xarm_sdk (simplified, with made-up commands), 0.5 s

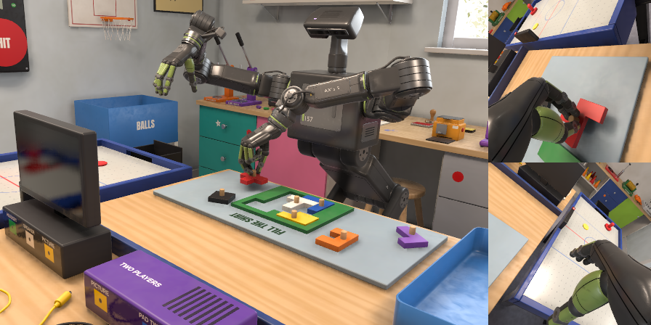R 515 -238 262, 0 0 -100, 100 0 0, 96, tips 15 -12 123, 21 106 124, 4 106 125, -13 107 122, -28 104 102. L 476 36 67, -1 1 -100, -77 64 1, 5, tips 15 -36 125, 24 -54 126, 7 -58 127, -10 -41 61, -22 -40 55. Base. Camera 1426 848 436, -72 -64 -27, -67 74 4
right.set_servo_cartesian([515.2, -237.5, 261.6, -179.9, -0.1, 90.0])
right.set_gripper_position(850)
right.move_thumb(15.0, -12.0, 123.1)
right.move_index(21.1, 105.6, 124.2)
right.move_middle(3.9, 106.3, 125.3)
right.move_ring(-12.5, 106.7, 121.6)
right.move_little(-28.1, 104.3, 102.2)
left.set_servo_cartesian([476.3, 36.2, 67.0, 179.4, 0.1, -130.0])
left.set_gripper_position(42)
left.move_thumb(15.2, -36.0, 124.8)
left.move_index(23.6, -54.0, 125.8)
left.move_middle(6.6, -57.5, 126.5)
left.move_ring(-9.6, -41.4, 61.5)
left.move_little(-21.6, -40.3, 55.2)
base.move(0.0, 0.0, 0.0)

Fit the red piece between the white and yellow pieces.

right.set_servo_cartesian([515.2, -237.4, 261.6, -179.9, 0.0, 90.0])
left.set_servo_cartesian([489.6, 76.0, 97.8, 179.6, 1.1, -110.6])
left.set_gripper_position(0)
left.move_thumb(15.3, -41.1, 123.7)
left.move_index(22.9, -51.2, 124.9)
left.move_middle(6.5, -52.9, 124.8)
left.move_ring(-9.7, -41.5, 61.5)
left.move_little(-20.6, -40.3, 56.2)
base.move(-0.1, 0.0, 0.0)
